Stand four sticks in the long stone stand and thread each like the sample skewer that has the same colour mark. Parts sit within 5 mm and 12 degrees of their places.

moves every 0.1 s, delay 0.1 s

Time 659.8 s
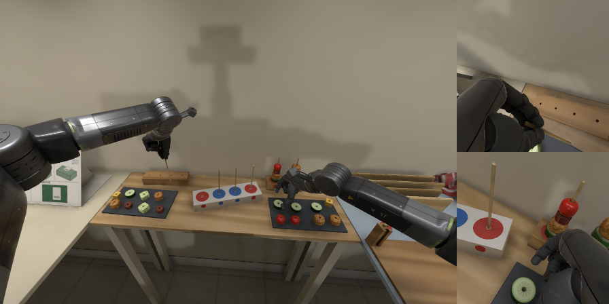C533 R550624363466594498495500600037t515511624i515583625m506543575r490540567l479539559e617578277 L446592382500600501574501433000t515458624i521445625m506450625r490460561l479460555e408543309

L553501470
L552501471e525496511
L549501472e528495511
L541500476e525496509
L531500481e520499507
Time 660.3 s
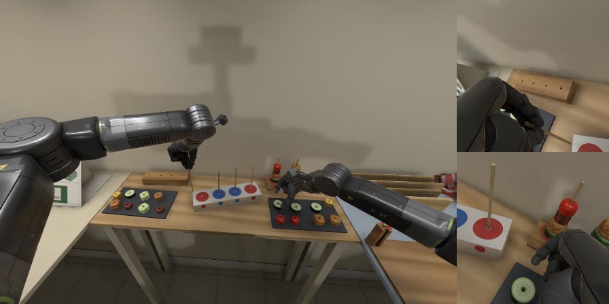C533 R550624363466594498495500600037t515511624i515583625m506543575r490540567l479539559e617578277 L471593369500600501574501433000t515458624i521445625m506450625r490460561l479460555e420542314

L518499488e513498504
L507500494e506500502
L501499498499500499500
hold
hold
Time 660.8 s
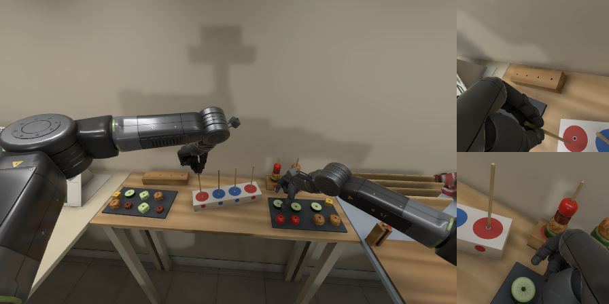C533 R550624363466594498495500600037t515511624i515583625m506543575r490540567l479539559e617578277 L476593366500600500574499433000t515458624i521445625m506450625r490460561l479460555e423541315

hold
hold
L499499499
L498499500
hold
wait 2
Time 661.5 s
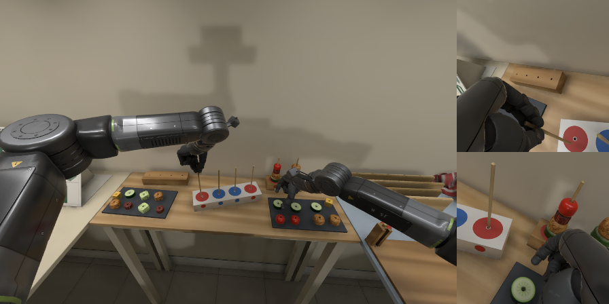C533 R550624363466594498495500600037t515511624i515583625m506543575r490540567l479539559e617578277 L476593366500600499574499433000t515458624i521445625m506450625r490460561l479460555e423542315

L500502502
L501505506
R500499499 L501506507
L500505505
L500504502501500500500
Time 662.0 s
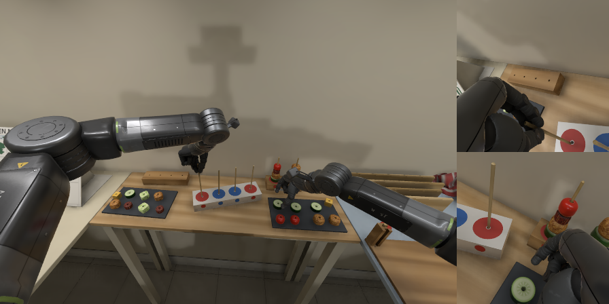C533 R550624363466594498495500600037t515511624i515583625m506543575r490540567l479539559e617578277 L476596369500600499574499433000t515458624i521445625m506450625r490460561l479460555e424543315

L500503500
L500503498
L500505498
L500508497
L500511497
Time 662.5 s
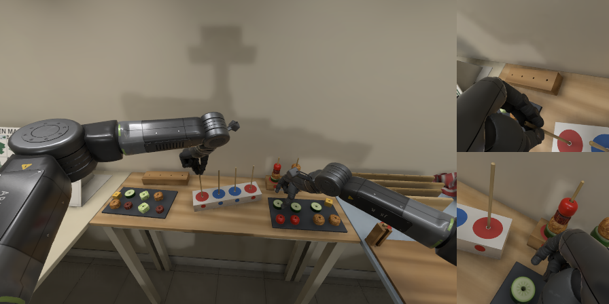C533 R550624363466594498495500600037t515511624i515583625m506543575r490540567l479539559e617578277 L476599369500600500574500433000t515458624i521445625m506450625r490460561l479460555e424544316

L500513497
L500514498
L500509498
hold
L500499499
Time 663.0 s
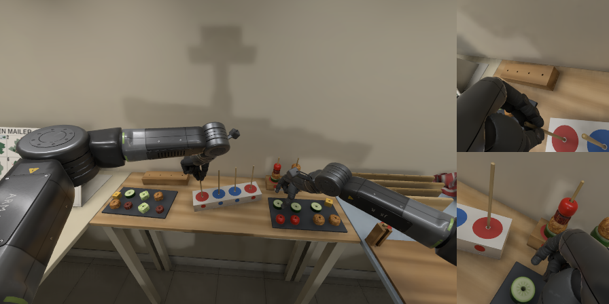C533 R550624363466594498495500600037t515511624i515583625m506543575r490540567l479539559e617578277 L476604368500600500574500433000t515458624i521445625m506450625r490460561l479460555e424547316

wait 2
R500511499t500506500i500495500 Lt500500499i500501500
R500523499500501499500 L499498499t500501500i500501500
R500525498t500505500i500495500 Li500499500m500499500
R499516499500500500500t500504500i500495500 L500495499t500501500i500498500m500498500
R499507499t500503500i500495500 L500488499t500502500i500497500m500497500
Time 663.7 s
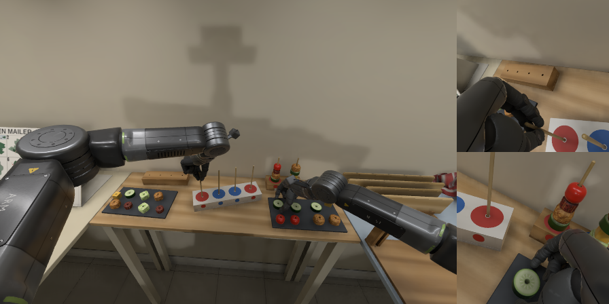C533 R550632363466594498496500600027t515517624i515576625m506543575r490540567l479539559e616582276 L476603368500600500574500433000t515460624i522443625m506449625r490460561l479460555e424547316

Rt500504500i500495500 L498480498t500503500i500497500m500496500
Rt500504500i500495500 L489476497501501499500t500509500i500490500m500487500r500500502l500500502e489487494
Rt500505500i500495500 L479479495502502498500t500514501i501483500m500482500l500501502e476488489
R499497499t500505500i500495500 L465495493504503496500i502484499m500481500r500500502l500501503
R499493500t500502500i500498500r500500499 L455514490506503494500t500507500i501495500m500493501r500500502
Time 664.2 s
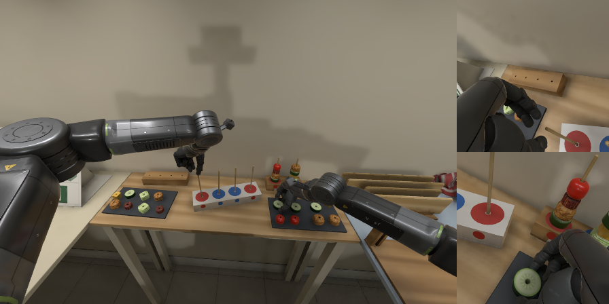C533 R550633363466594498495500600021t516521625i515570626m506543575r490540567l479539559e616582277 L469595367503600503572500431030t515473625i523426625m506430624r491460563l479461557e415543312

R498481501t500506499i500494499m500500498r500500498l500500499 L449524489506503494500i501504501m500500501r500500502l500500502
R495469503t500505499i500495499m500500497r500500497l500500497 L449526489506504494500i500506501m500503501
R488460509t500506499i500493499m500500497r500500497 L451525489506504494500m500502500r500500502l500500501e450517463
R481456516m500500497r500500497l500500498 L451525489506504493500e451518457
R476454522m500500497l500501498 L451524489506504493500e456517454
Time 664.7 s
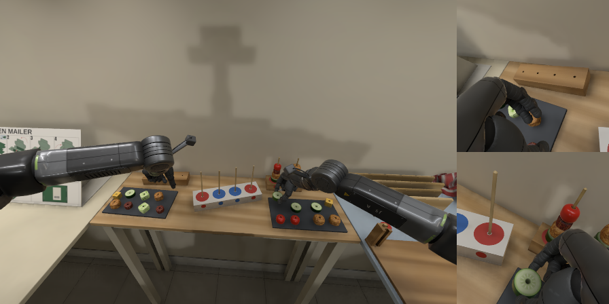C533 R546618367466594498495500600020t515522625i515569626m506544571r490540563l479539556e614576281 L445608362514598513568500426030t515476624i523431626m506430625r491460566l479461559e389553295

R475455523r500501498 L450526489506504493500e460518450
R475455523 L452524490506504493500
R477458521 L455524490506503494500
R481465517 L467522492504502496500
R488476512 L482519495502502498500
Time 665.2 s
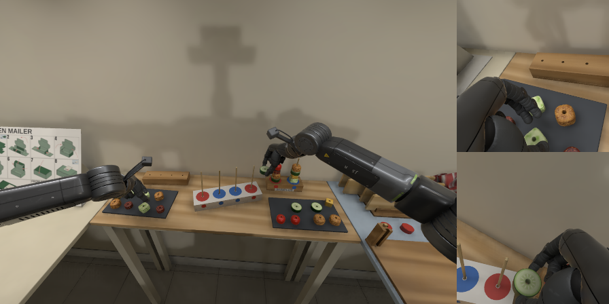C533 R534598378466594498495500600020t515522625i515569626m506543569r490541561l479541555e601566293 L423621358526594521563500422030t515476624i523431626m506430625r491460566l479461559e374560272

R495487507 L494510498501501499500
R500495502
L501499499
hold
hold
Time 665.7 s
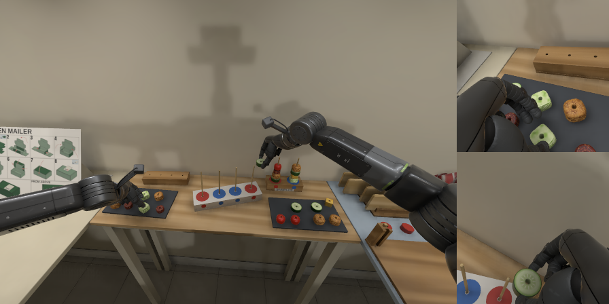C533 R532594380466594498495500600020t515522625i515569626m506543569r490541561l479541555e598564294 L421624358527594521562500422030t515476624i523431626m506430625r491460566l479461559e373561270

Lt500501500i500498500m500501500
Lt500509502i499489502m499509494
Lt500521502i496476501m499522478
Lt500529500i496470499m499522463
Lt500527497i495478497m498514461
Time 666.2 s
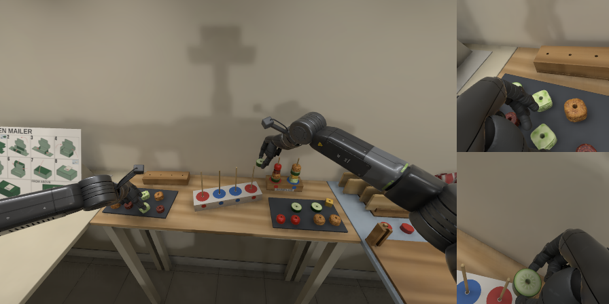C533 R532594380466594498495500600020t515522625i515569626m506543569r490541561l479541555e598564294 L421624358527594521563500422052t515496626i522407627m505452601r491460566l479461559e373561270

Li496487497m501505475
Li496495498m501502491
Lm501500495
Li498500500
R497499499 Lt500490501i499504501
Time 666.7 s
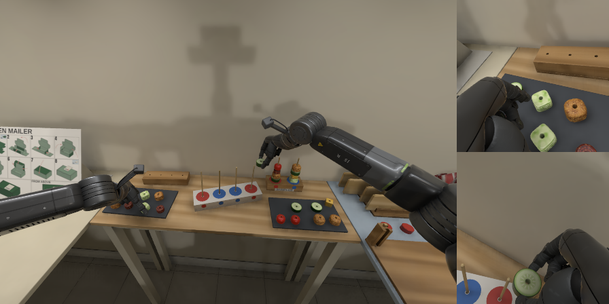C533 R532594380466594498495500600020t515522625i515569626m506543569r490541561l479541555e598564294 L421624358527594521563500422071t515512623i515396624m506457574r491460566l479461559e373561270

R489499499 Lt500484502i499509501
R485499499 Lt500485501i500512501
R486499499 Lt500488500i500512500
R491500499 Lt500490500i500510500
R496502499 Lt500494500i500509500
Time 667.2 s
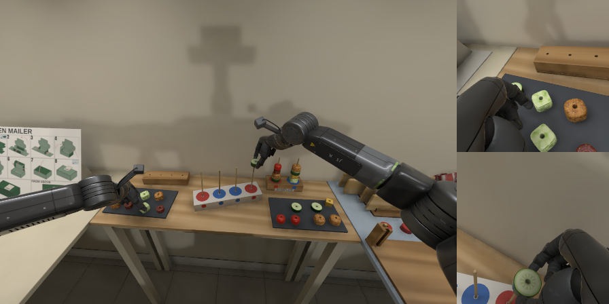C533 R527595380466594498495500600020t515522625i515569626m506543569r490541561l479541555e595564296 L421624358527594521563500422041t515491625i515413626m506457574r491460566l479461559e373561270

R500504499 Lt500496500i500504500
R501507499 Lt500501500i500499500
R500513499 Lt500496500i500504500m500500499r499499499l500500499
R500522499t499505499m500500499 Lt500500499i500502500m500500501r499500500l500500501
R499532499 Lt500498500i500502500m500500501l501500500
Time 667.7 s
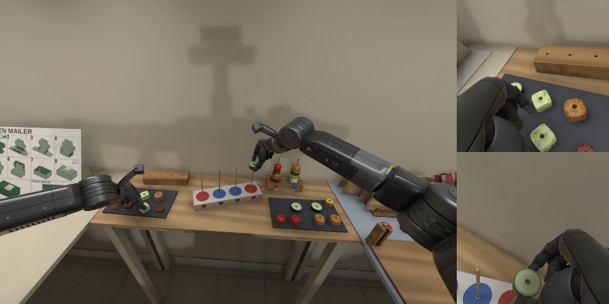C533 R526601380466594498495500600020t515521625i515569626m506544569r490541561l479541555e595567296 L422624358527594521562500422034t515487624i515419626m506457574r490460566l479461559e373561270

R500541499 Lt500501500
R500546499
R500544499
R499535499
R500525499
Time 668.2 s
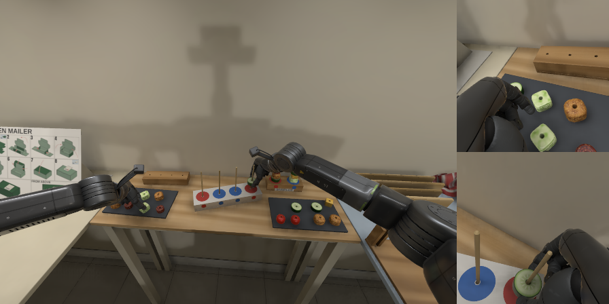C533 R525622380466594498495500600020t514521624i515569626m506543568r490541561l479541555e594577295 L421624358527594521563500422035t515488624i515419626m506457575r490460566l479461559e373561270

R500513499
hold
R500500499
R501499499
hold
hold
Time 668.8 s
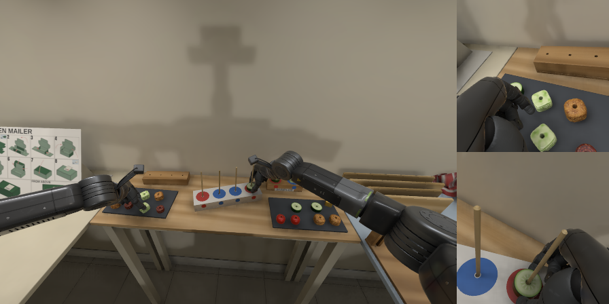C533 R525625380466594498495500600020t514521624i515569626m506543568r490541561l479541555e593579295 L421624358527594521563500422035t515488624i515419626m506457575r490460566l479461559e373561270

hold
L502498499
Rt501506499
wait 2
R501500499t500503500i500497500 L501511499t500495500i500505500
Rt499500500i500499500 L501523499
R500499499t500499500i500501500 L501525499t500495500i500505500
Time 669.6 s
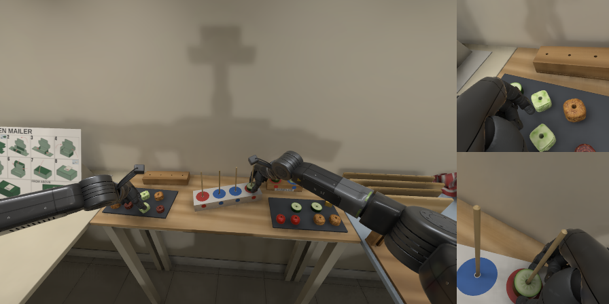C533 R525625380466594498495500600020t514521625i515569626m506543568r490541561l479541555e593579295 L422627358527594521563500422031t515485624i515422626m506457575r490460566l479461559e373561271

R501497499t500498500i500502500 L501516499t500496500i500506500
R504489498500501500500t500498500i500503500 L501507499t500496500i500506500
R510482495500502500500t500497500i500503500 Lt500496500i500506500
R521480488500508500500t500493500i500508500m500500502r500500502l500500502 Lt500496500i500506500
R532486481500514500500t500496500i500507499m500500504 L501499499t500495500i500507500
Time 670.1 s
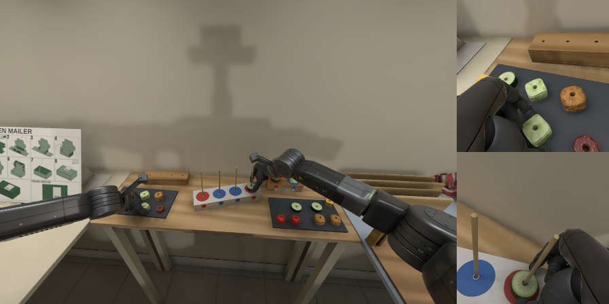C533 R528621379466594499497500600026t514517625i515573626m506543568r490541561l479541555e597576293 L422633358527594521562500422022t515480625i515430626m506457575r490460566l479461559e374562272

R539488477500518500500t501499500i500504499m500500505r500499503 L501497499t500495500i500507500
R540490476500519500500r500500502l500500502 L502492499t500498500i500504499
R540489476500519500500m500500502r500500502 L505481499500498500500t500494499i501508498m500500498r500499498l500500499
R540489475500519500500r500500502 L512470499501496500500i501506498m500500497r500500497l500500498
R539490475500519500500l500499501 L530469498500491500500t500495499i500504499m500500497l500500497e511490523
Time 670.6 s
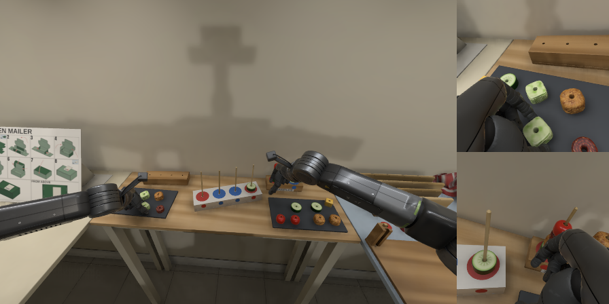C533 R546616369468594510528500596031t515515625i515579625m506543574r490540565l478540558e613574282 L423628358526594522564500423018t515479625i515434626m506456573r490460565l479461559e374561273

R539491475500519500500l501499501 L547474499500486500500t501495499m500500497r500500497
R540491476499519500500 L558478500500482500500m500500497l500499498
R540491477499519500500 L561480500500481500500m500500497r500499498
R539490477499518500500 L560480500500481500500i501505499e553490558
R538490476500518500500 L559480500500482501500t501494499i501506499m500500498r500499498l501499499
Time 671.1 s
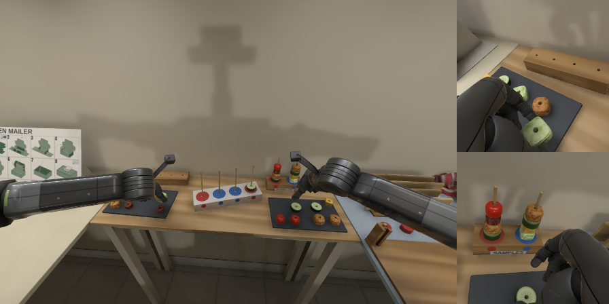C533 R566611358472594520558499581031t515515625i515579625m506543574r490540566l479540559e623572272 L446616358520594528582500442018t515478625i515434626m506456569r490460561l478460555e391557298

R538489476500519500500 L558479499500483501500t501492498i501508498l501499498
R538489476500519500500 L559478500499483500500t501491499i501509498m500500498r500499498
R538490476499519500500 L558479502499484500500m500499498r500499498l500500498e568491533
R537491476499519500500 L558479505500485500500r500499498e569480526
R536490477500518500500 L556479507500486500500m500500499e570468516
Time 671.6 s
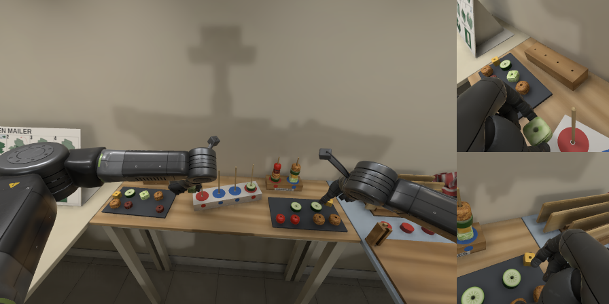C533 R585607347480594528581500558031t515515625i515579625m506543574r490540566l479539559e630569261 L475606360511594532595500468017t515478625i515435626m506456566r490458559l479459553e423552317

R535491478500518500500 L556479510500486500500e573464508
R528491482500514500500 L554478513500487500500e575468501
R519494486499510500500 L552479514501488500500e570481496
R509496493499505499500 L541483512501490499500e556494495
R502497498 L529487509500493499500
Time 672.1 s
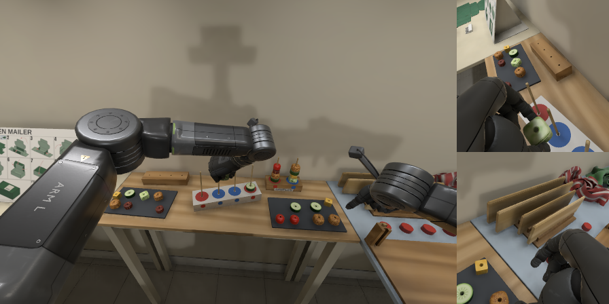C533 R599603338487594532593500537031t515515625i515579625m506543574r490540566l479540559e633567254 L502596366502594534600501491017t515477625i515434626m506456565r490458558l478459552e457540318

L514493505500496499500
R498499499500500500500
Lt500493498i501508498
Lt500495499i501506499m500500501r500500501l500500501
hold
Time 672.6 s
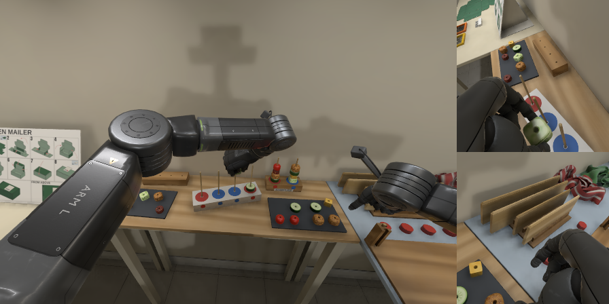C533 R600604338488594532593500536031t515515625i515579625m506543574r490540566l479540559e633567254 L508595368501594534600500496017t515478625i515434626m506456565r490458558l478459552e463541317

Lt501494499m500500502r500501502l501500502
hold
R498498500 L497499499
R497498500 L496499499
hold
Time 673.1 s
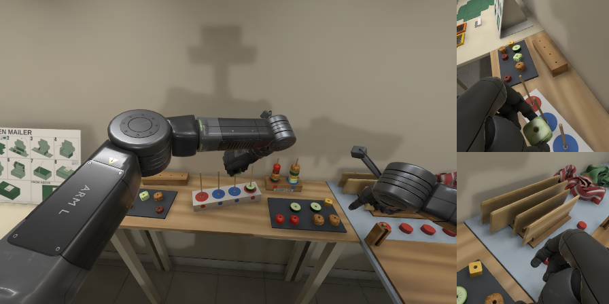C533 R600604338488594532593500536031t515515625i515579625m506543574r490540566l479540559e633567254 L507595368501594534600500496018t515478624i515434626m506456567r490459560l479459554e462541318

hold
hold
L500500509
L499500517
R499499499 L499500519
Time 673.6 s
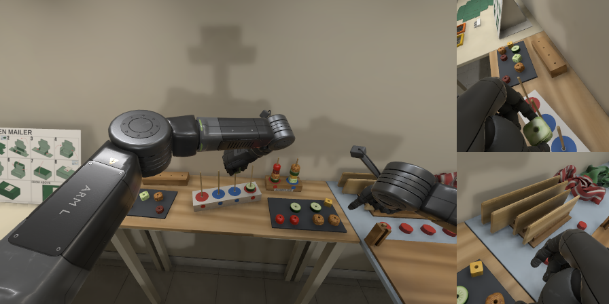C533 R600603338488594532593500536031t515515625i515579625m506543574r490540566l479540559e633567254 L507595372501594534600500496018t515478624i515434626m506456567r490459560l479459554e464541318

L499500515
L499501508
L499503503
L499506500
L498510499
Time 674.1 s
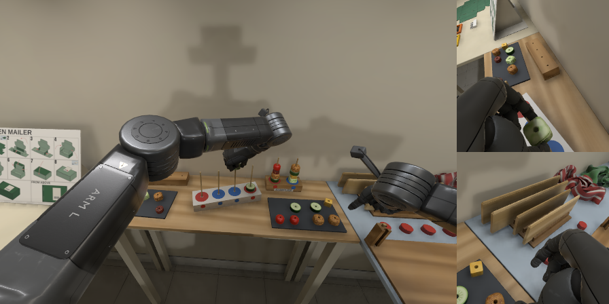C533 R600604338488594532593500536031t515515625i515579625m506543574r490540566l479540559e633567254 L507596376501594534600500496018t515478624i515434626m506456567r490459560l479459554e466544317

L498518499
L498526498
L498537498e504518503
L498545497e503522502
L498546497e504526502
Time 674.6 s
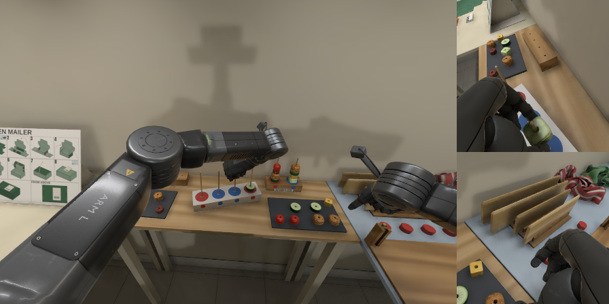C533 R600603338488594532593500536031t515515625i515579625m506543574r490540566l479540559e633567254 L507612376501594534600500496018t515478624i515434626m506456567r490459560l479459554e467551319

L498540497e502530502
L498529498e501525501
L498519499
L498508499
hold
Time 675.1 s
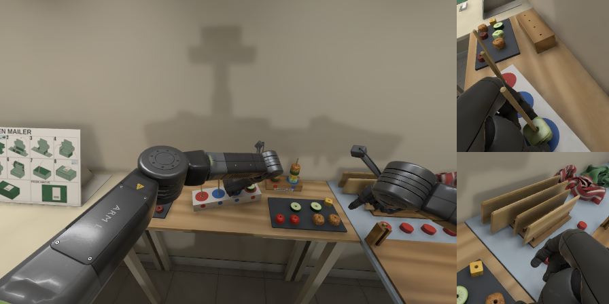C533 R600603338488594532593500536031t515515625i515579625m506543574r490540566l479540559e633567254 L506625375501594534600500496018t515478624i515434626m506456567r490459560l479459554e467561319

hold
hold
Rt500501500i500499500 L499500499t501497499i500503499
Lt499500500i500500501e501505500
L499499499t500501500i500499500
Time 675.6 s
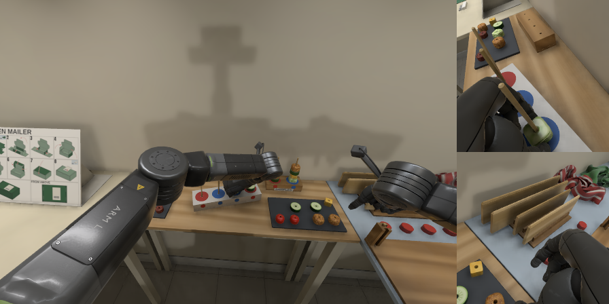C533 R600603338488594532593500536030t515516625i515578625m506543574r490540566l479540559e633567254 L507625375501594534600500496019t515479624i515434626m506456567r490459560l479459554e467561319

R499499500500501500500 L499497498t500501500i500498500
R498503505500503500500 L498491492t500502500i500497499
R497507512500506500500 L498483485500499500500t500503500i500497500
R496514522500511500500 L496469480500496500500t500507500i500490500m500500502r500500502l500500502
R496519529500515500500 L492457478500494500500t500509500i500488500r500501503l500502503
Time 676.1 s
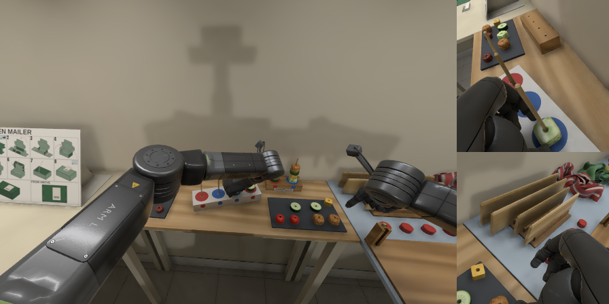C533 R599606343490594533596500529030t515516625i515578625m506543574r490540566l479539559e630569260 L506619370501594534600500498026t515483625i515428626m506456568r490459561l479459555e463558320

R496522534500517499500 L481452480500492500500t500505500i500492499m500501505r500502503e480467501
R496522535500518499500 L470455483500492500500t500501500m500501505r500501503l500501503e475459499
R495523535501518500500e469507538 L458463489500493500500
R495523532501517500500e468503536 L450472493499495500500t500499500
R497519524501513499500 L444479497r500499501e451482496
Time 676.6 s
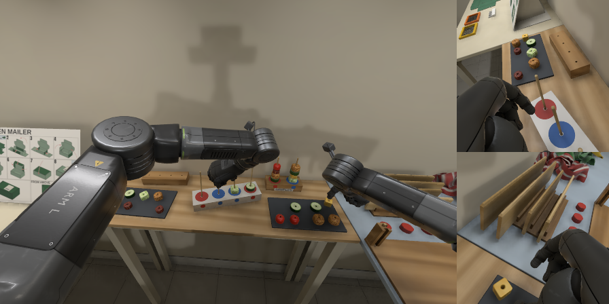C533 R598619360500594534600501499030t515516625i515578625m506543574r490540566l479539559e616573279 L491600363497594535600500509034t515487624i515420625m506457574r490460565l479461559e448543319

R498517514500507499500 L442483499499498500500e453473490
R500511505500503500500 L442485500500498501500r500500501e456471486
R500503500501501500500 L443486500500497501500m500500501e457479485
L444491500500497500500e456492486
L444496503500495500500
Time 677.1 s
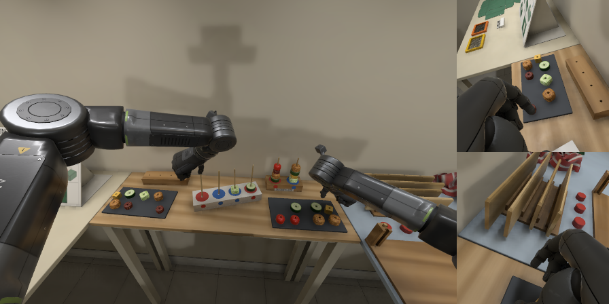C533 R598623364503594534600500492030t515516625i515578625m506543574r490540566l479539559e612575282 L463593363496594534599500513033t515487624i515420625m506457574r490460566l479461559e425532313

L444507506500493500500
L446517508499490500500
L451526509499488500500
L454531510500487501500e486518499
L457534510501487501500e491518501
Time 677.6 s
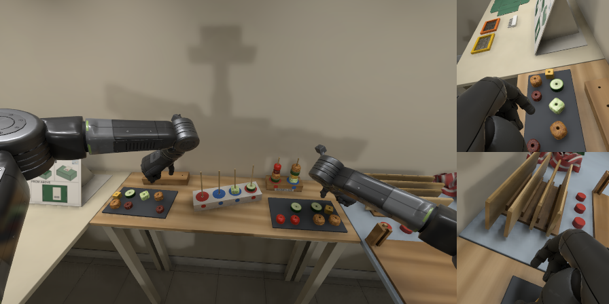C533 R598623364503594534600500492030t515516625i515578625m506543574r490540566l479539559e612575282 L437603367490594532596500529033t515487624i515420625m506457574r490460566l479461559e411539309

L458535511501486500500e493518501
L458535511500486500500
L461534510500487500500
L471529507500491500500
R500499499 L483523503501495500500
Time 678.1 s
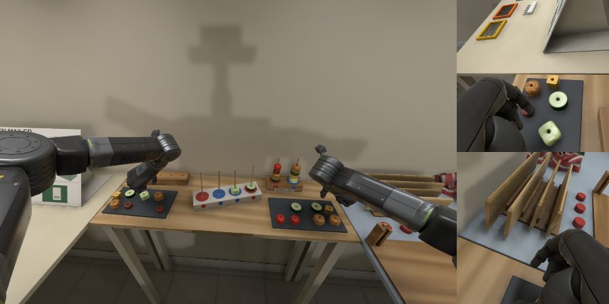C533 R598623364503594534600500492030t515516625i515578625m506543574r490540566l479539559e612575282 L418620372483594529587500550033t515487624i515420625m506457574r490460566l479461559e409549310

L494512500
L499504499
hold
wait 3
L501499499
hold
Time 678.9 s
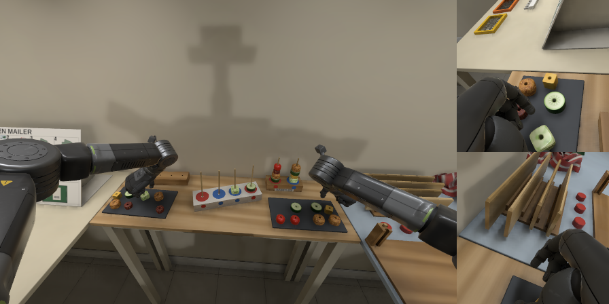C533 R598624364503594534600500492030t515516625i515578625m506543574r490540566l479539559e612575282 L416624373483594530586500551033t515487624i515420625m506457574r490460566l479461559e409551310

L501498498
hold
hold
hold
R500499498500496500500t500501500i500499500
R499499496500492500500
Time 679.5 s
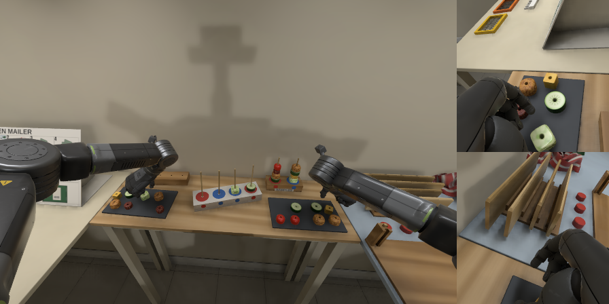C533 R598624364503594534600500492030t515516625i515578625m506543574r490540566l479539559e613575282 L416624373483594530586500551033t515487624i515420625m506457574r490460566l479461559e408551310

R499499494500487500500
R499499492500483500500 L501499499
R499499492500481500500
R499499492500480500500
R498499492500480500500
